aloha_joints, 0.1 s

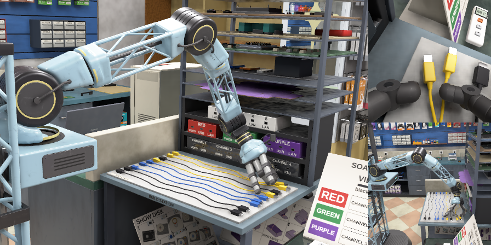R joints 14 67 20 78 101 -59 28, 876 -204 18, 11 -66 -74, -93 -34 16, 22, tips 0 -23 157, 30 124 157, 0 22 160, -30 123 159. Torso joints 630. Base. Camera -443 -999 579, 71 67 -23, 69 -72 3
[0.242, 1.166, 0.350, 1.357, 1.757, -1.035, 0.484, 0.14, 0.000, -0.023, 0.157, 0.030, 0.124, 0.157, 0.000, 0.022, 0.160, -0.030, 0.123, 0.159, 0.630, 0.000, 0.000, 0.000]

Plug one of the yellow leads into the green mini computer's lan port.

[0.240, 1.153, 0.355, 1.366, 1.762, -1.042, 0.481, 0.17, 0.000, -0.027, 0.159, 0.030, 0.125, 0.157, 0.000, 0.022, 0.160, -0.030, 0.125, 0.157, 0.630, 0.000, 0.000, 0.000]
